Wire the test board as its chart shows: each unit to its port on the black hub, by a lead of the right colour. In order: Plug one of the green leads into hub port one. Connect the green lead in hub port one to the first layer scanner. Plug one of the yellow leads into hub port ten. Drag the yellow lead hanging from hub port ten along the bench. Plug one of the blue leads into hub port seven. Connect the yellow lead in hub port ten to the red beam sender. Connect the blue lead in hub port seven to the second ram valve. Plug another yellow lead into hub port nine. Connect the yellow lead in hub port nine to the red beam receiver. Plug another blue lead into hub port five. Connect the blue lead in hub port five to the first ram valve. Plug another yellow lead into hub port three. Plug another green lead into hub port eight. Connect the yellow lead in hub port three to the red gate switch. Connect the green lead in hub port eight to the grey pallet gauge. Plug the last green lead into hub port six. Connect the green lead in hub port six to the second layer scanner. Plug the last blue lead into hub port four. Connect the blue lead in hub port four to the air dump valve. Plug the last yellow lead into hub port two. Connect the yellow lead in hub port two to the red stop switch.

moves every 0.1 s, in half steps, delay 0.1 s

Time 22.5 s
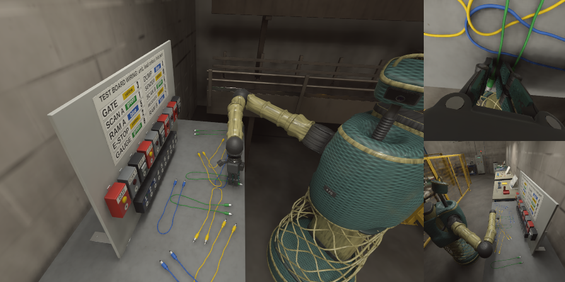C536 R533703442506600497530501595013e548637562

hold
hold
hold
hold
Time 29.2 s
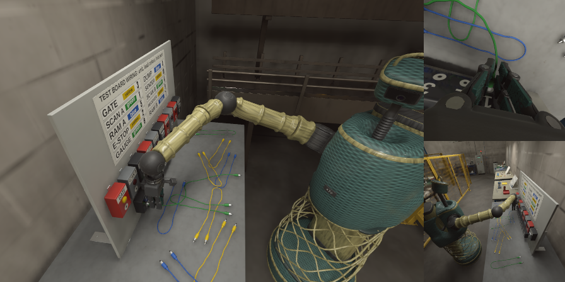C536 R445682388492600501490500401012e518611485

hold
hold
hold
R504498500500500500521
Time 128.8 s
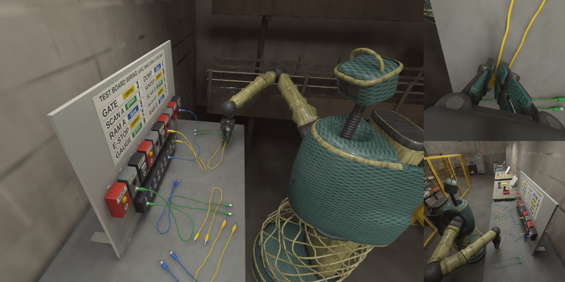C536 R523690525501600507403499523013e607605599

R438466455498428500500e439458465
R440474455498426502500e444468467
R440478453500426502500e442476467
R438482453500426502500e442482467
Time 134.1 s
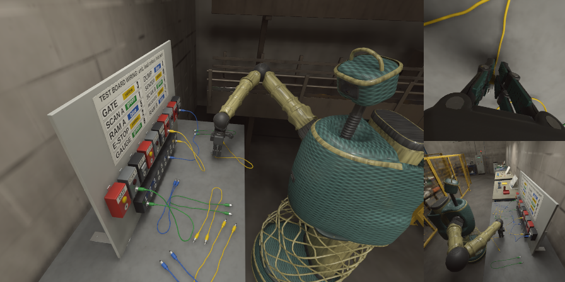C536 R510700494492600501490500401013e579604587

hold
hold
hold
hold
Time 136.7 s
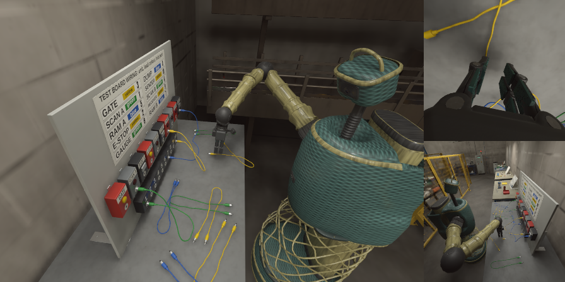C536 R511691495493600500490500401034e583601588

R498504498
hold
hold
hold
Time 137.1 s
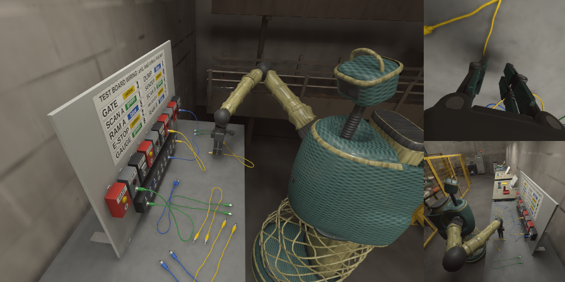C536 R511693495492600501490500401034e583601588

hold
hold
hold
R500484502500500500534e506502503
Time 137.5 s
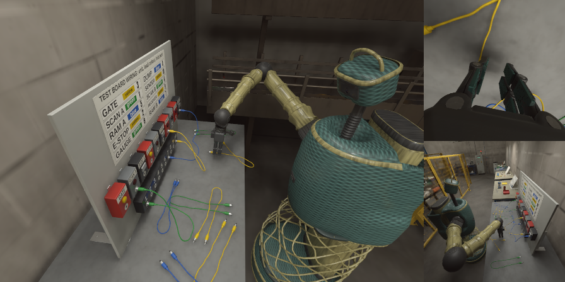C536 R511693495492600501490500401034e583601588

R500464504e513496505
R503442506e523486505
R503430506e525482503
R501438506e520486502
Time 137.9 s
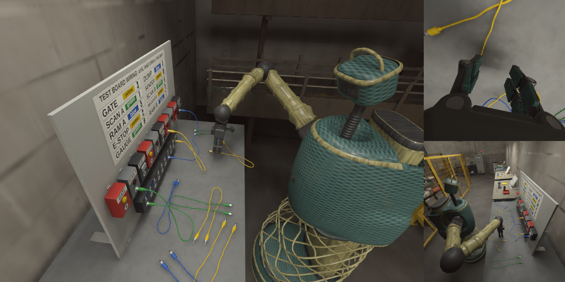C536 R511683496492600500490499401068e587599589

R500456504e514488500
R500480502e506494499
R500494500
hold
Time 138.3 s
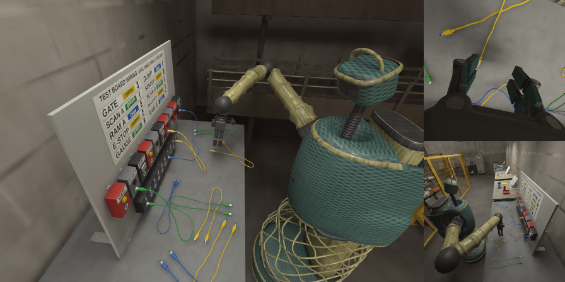C536 R511675497492600500490500401068e589597589

hold
hold
hold
hold
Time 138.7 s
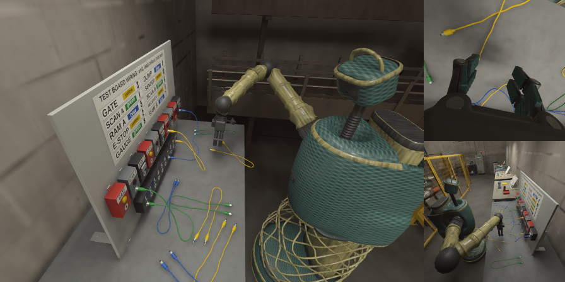C536 R511675497492600500490500401068e589597589

hold
R499484512500504500500
R499468528500508500500
R500450546500518500500
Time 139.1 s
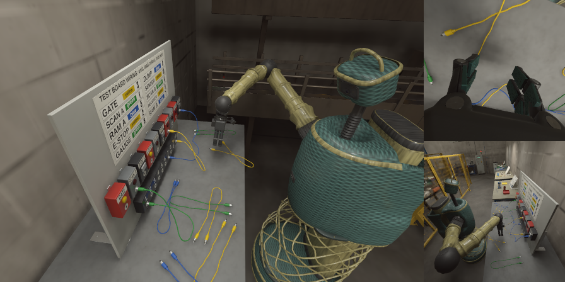C536 R511673499492600501488500401068e592597591

R499440559500524500500e547506521
R500446550502516500500e536508518
R500462536502508498500
R500482518
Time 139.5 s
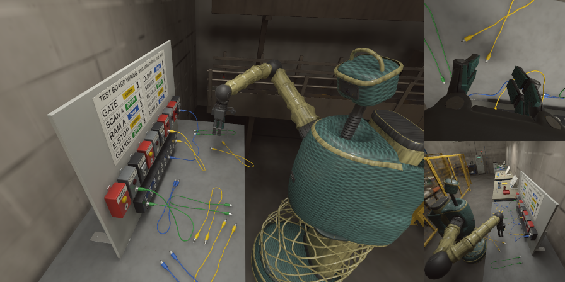C536 R511662510492600501475499403068e601599594

R498494504
hold
R500500498
hold
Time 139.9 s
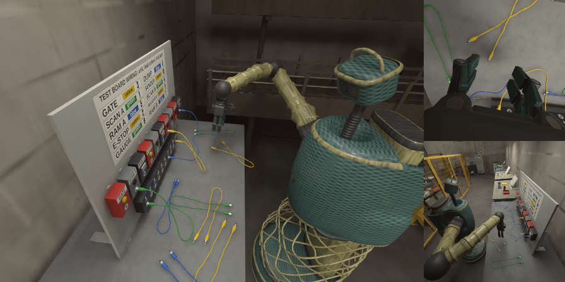C536 R511660512493600502474500403068e601599594

hold
hold
hold
hold
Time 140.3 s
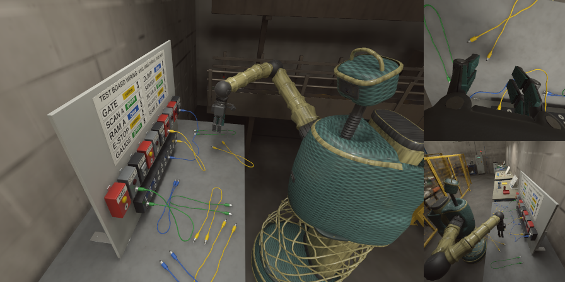C536 R511660512493600502474500403068e601599594

hold
hold
hold
hold
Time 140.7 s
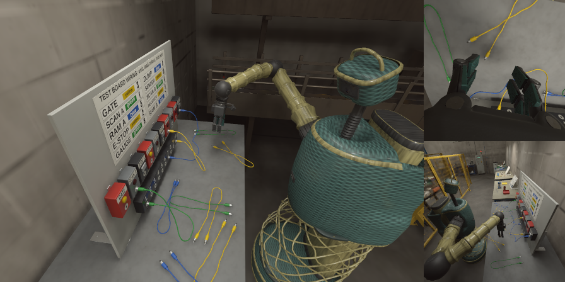C536 R511660512493600502474500403068e601599594

hold
hold
hold
hold
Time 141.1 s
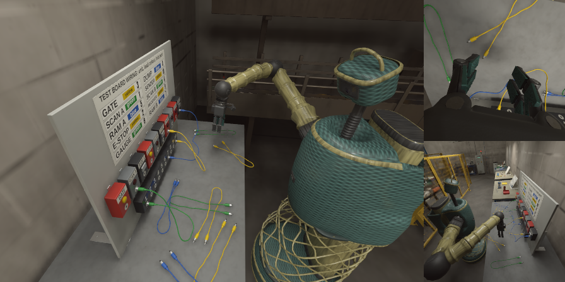C536 R511660512493600502474500403068e601599594

hold
hold
hold
hold
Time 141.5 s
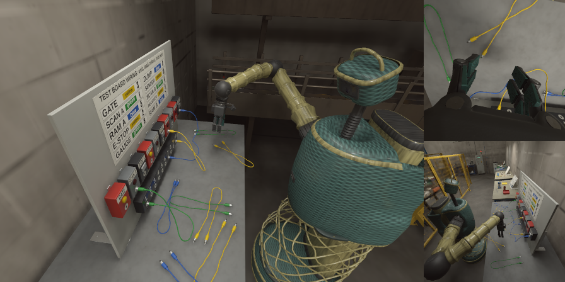C536 R511660512493600502474500403068e601599594

hold
hold
hold
hold
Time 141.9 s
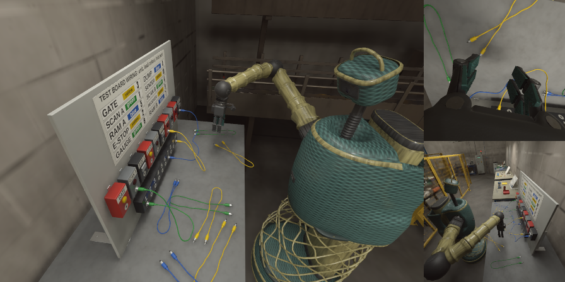C536 R511660512493600502474500403068e601599594

hold
hold
hold
hold
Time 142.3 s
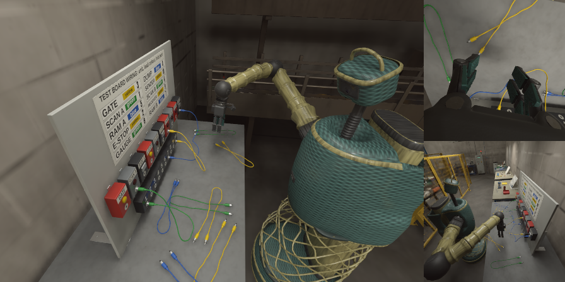C536 R511660512493600502474500403068e601599594

R502510502500500500466
R505524505500502500460
R505542505500506500460
R505556505500510500479
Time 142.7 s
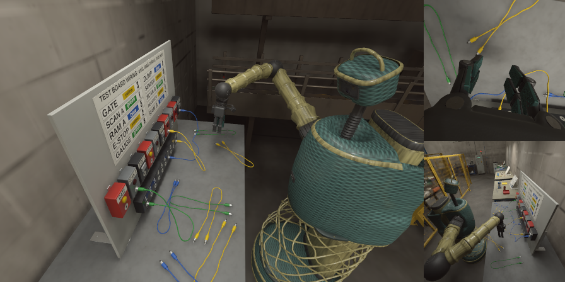C536 R512664513493600502473500404031e601600595

R502574504500514502500e493528509
R504588503500518502500e489532507
R504596503500514500500e485530506
R502594500e482528504
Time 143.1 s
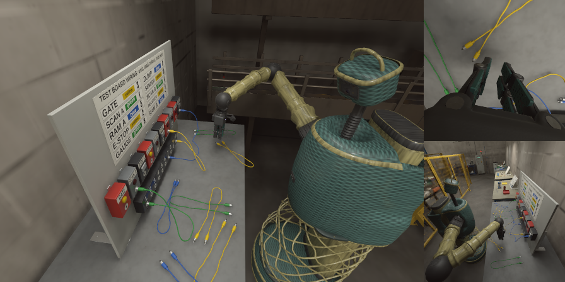C536 R512682514493600503462500407023e599607597

R502580498e482524502
R502562500
R502544500
R502530498
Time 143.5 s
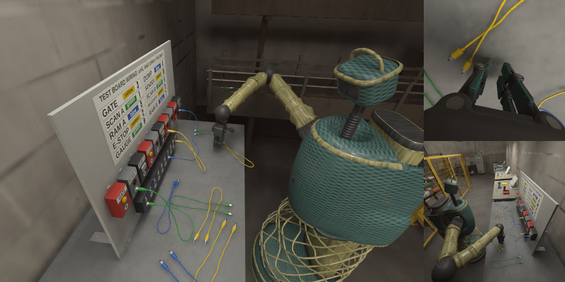C536 R512699514493600503461500408023e595610597

R500520498
R500516500
R500510500
hold
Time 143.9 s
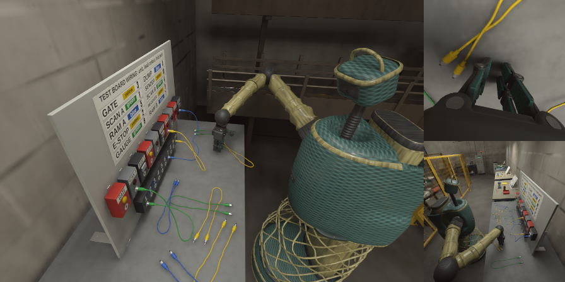C536 R512703514493600503462500408023e594611597

hold
R502504500500500500490
R502504500500500500490
R500504500500500500490
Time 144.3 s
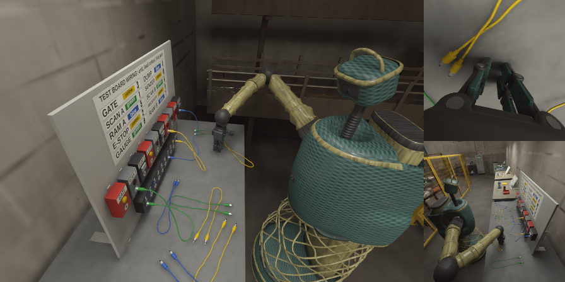C536 R512703514493600503462500408015e594611597

R500504498500500500493
R500504498500500502494
R500502500500500502495
hold
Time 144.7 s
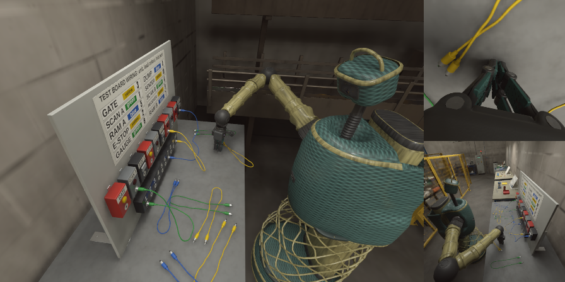C536 R512703514493600503462500408003e594611597

hold
hold
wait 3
R500500498500500500534
R502496498
